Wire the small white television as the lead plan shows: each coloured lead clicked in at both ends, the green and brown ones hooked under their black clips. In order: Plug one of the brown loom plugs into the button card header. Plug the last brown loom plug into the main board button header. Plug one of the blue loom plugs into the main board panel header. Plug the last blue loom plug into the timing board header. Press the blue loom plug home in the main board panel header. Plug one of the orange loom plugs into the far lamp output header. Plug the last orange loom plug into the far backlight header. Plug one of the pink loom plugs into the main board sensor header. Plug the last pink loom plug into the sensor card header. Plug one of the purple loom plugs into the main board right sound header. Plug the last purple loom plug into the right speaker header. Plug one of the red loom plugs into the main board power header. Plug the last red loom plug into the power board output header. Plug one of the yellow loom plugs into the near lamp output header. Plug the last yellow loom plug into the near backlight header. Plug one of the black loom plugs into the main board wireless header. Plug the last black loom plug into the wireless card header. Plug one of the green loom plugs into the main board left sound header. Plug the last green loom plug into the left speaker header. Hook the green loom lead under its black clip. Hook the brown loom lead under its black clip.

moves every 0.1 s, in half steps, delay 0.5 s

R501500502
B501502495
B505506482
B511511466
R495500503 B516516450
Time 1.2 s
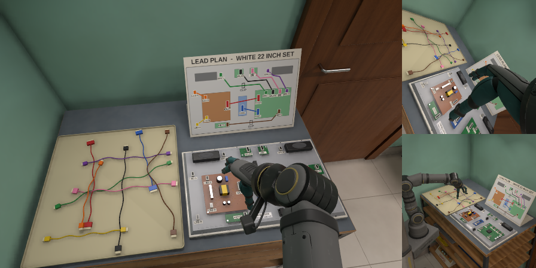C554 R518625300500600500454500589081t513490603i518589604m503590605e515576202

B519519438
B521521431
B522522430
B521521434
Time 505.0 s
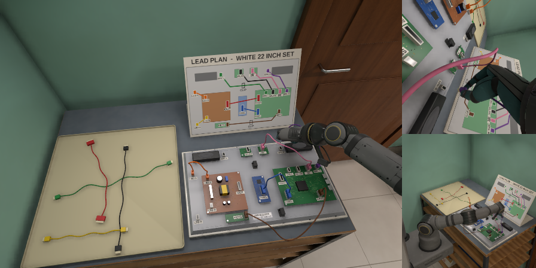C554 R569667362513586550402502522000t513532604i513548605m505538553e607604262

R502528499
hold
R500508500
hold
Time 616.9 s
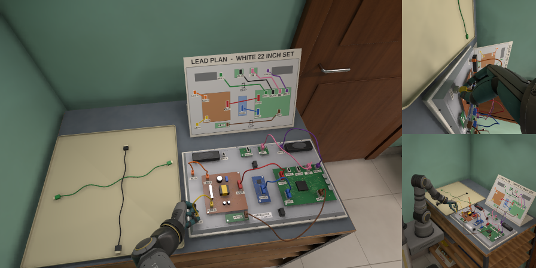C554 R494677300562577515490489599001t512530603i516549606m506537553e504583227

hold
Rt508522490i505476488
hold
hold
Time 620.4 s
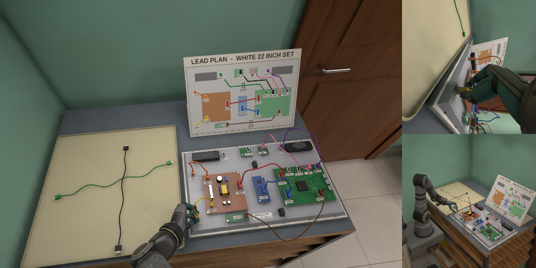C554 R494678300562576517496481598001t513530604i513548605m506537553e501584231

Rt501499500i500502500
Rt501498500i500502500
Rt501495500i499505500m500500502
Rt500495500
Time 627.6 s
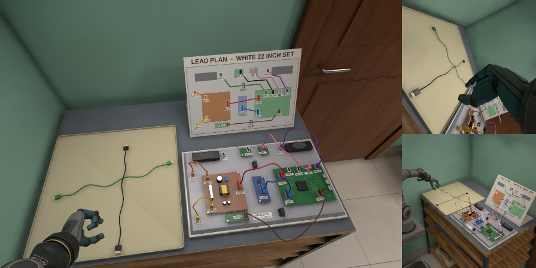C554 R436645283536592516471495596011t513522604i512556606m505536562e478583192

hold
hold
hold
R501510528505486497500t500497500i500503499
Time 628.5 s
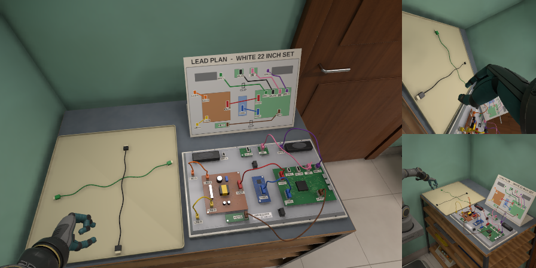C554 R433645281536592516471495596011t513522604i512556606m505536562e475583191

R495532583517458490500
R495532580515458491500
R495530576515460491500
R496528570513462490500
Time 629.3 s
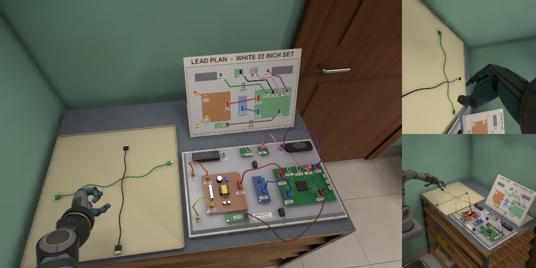C554 R432654306535583543435488575016t513519604i513559606m505536562e469584205

R495526571512466493500e571540593
R493528584514462492500e583558604
R493530596515460491500
R495532602518458491500
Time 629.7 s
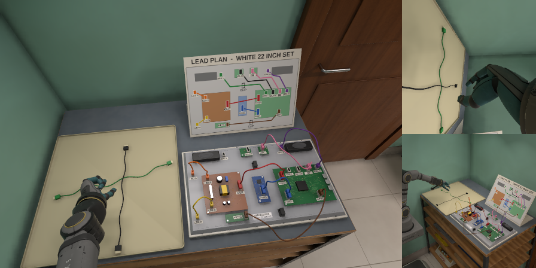C554 R431659317530578555421488560016t513519604i513559606m505536562e467587214

R496534604518458491500
R497538605517456490500
R497540605517456490500e510610581
R496544601518456487500e481610573
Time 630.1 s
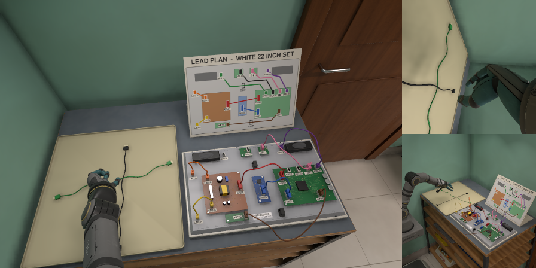C554 R430664327523573564411490544016t513519604i513559606m505536562e476592227

R495544595519458488500e459610563
R494546581517462490500e444610553
R493548558512474493500
R494546532
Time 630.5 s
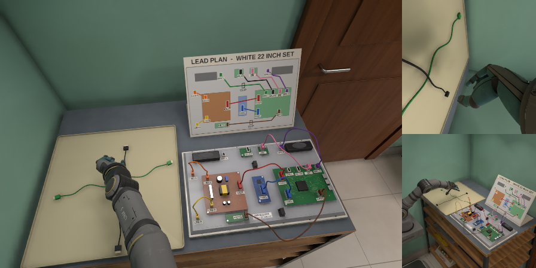C554 R429669345511566574403492521016t513519604i513559606m505536562e486608244

R497532514
hold
R498504501
hold
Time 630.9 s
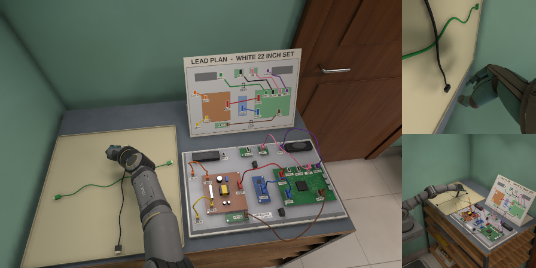C554 R428676361497560580400498497016t513519604i513559606m505536562e481625255

hold
hold
hold
hold
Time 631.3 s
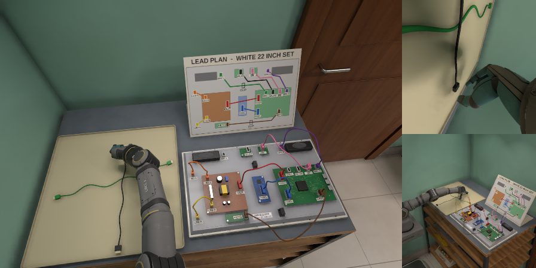C554 R428682365493557582400500491016t513519604i513559606m505536562e477634258

R501496497
hold
hold
hold
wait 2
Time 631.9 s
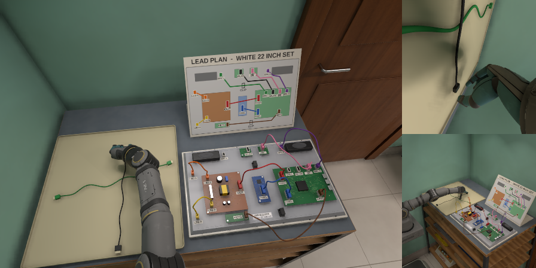C554 R427683365493557582400500491016t513519604i513559606m505536562e477634258

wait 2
R500510500499494503500
R500520500500488504500
R502526499500488504500e491530508
R503520501
R502514499
R503510501
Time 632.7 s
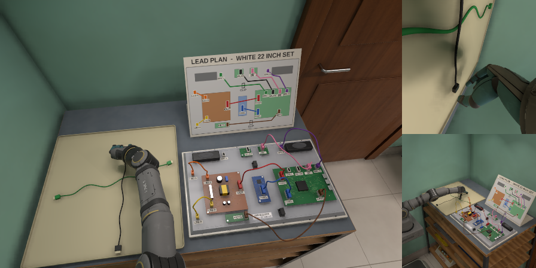C554 R427682365493557582400500491016t513519604i513559606m505536562e477634258

R500506500
hold
hold
hold
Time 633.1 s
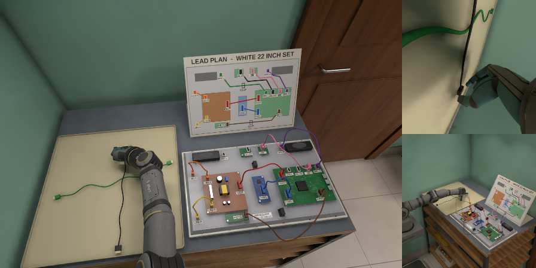C554 R427686365487557581401498486016t513519604i513559606m505536562e476638258

Rt500502501i500496500
Rt500504501i500494500
Rt500505500i500494500
Rt500506500i500494500
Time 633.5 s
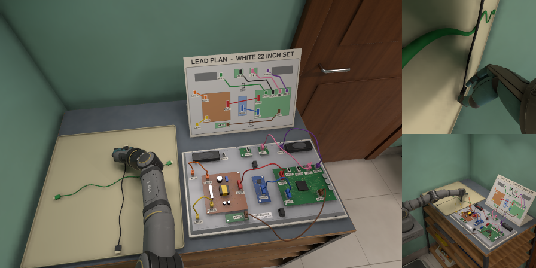C554 R427687365487557581401498486016t513519604i513559606m505536562e476639259

Rt500506500i501494500
Rt500505500i501493500
Rt501503499i501495499
Rt501507497i501492496m500500498
Rt501512496i502488495m500500497
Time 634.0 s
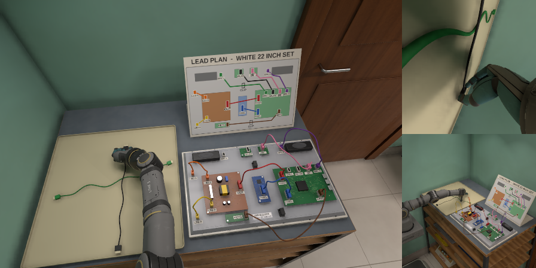C554 R427687365487557581401498486011t513522605i513555606m505536562e476639259

Ri502489496
Rm500500497
Rm500500497
hold
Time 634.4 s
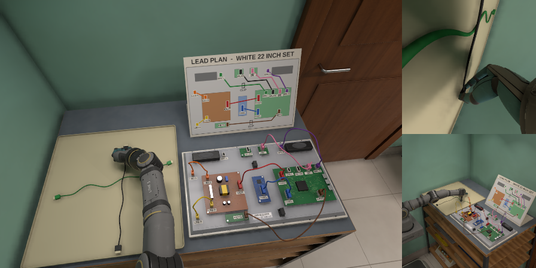C554 R427687365487557581401498486007t513525605i513552607m505536562e476639259

hold
R502490499m500500497
R502480499
R503464501
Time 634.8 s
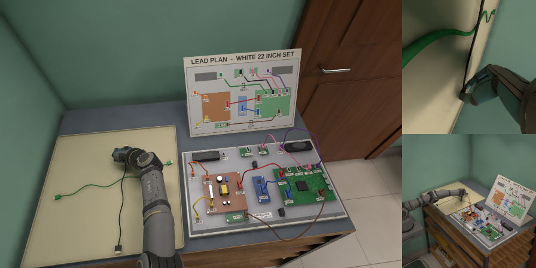C554 R427687365487557581401498486006t513525604i514551605m505537559e476639259

R500456500t502512497m500501498
R500464500
hold
hold
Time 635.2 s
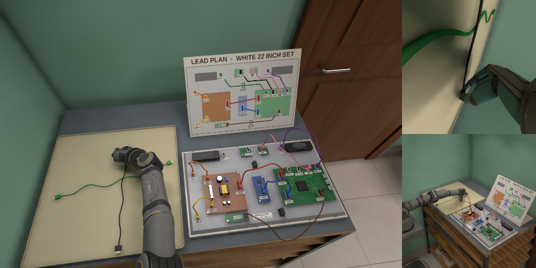C554 R427687365487557581401498486006t513525604i514551605m505537556e476639259

hold
hold
hold
hold
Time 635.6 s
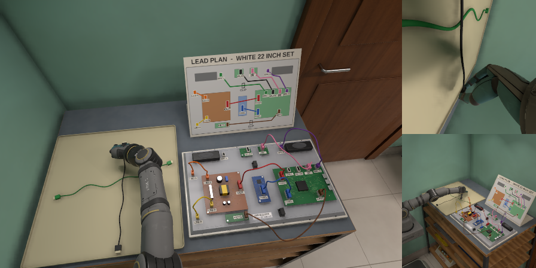C554 R427681365487557581401498486006t513525605i514551605m505538553e476635258

hold
R509464492495510503500t502513496i501488496
R517430482490520506500i501487496
R525400473487530510500
R528394469486532511500
R527392467486534511500
R526392465486534511500e495406442
R528392454486536511500e490406431
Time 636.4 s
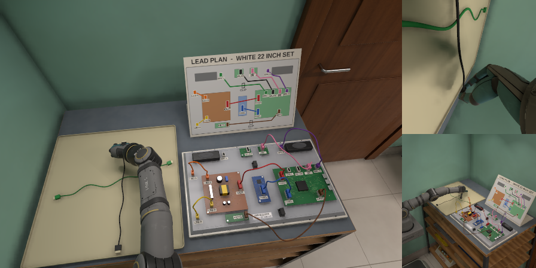C554 R428676364490558581401496490006t514526605i513551606m505538553e477630256

R529398447486536511500e486410424
R523426458488526507500
R513458476
hold
